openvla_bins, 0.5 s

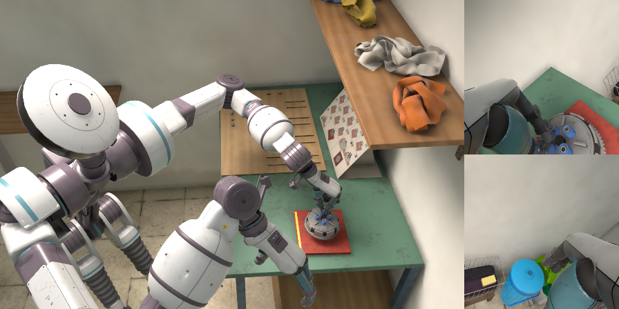R 120 286 982, 4 72 70, 75 44 -50, 119, tips 21 -14 152, 30 130 154, 6 130 155. L 337 193 1541, 5 72 69, -98 -10 17, 0, tips 11 -49 154, 33 -64 155, 9 -55 94. Base. Camera 1351, -4 -72 -69

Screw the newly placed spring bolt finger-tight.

128 128 128 128 128 128 255 128 128 128 128 128 128 128 128 128 128 128 128 128 128 128 11 136 136 128 120 119 128 128 128 128 128 128 128
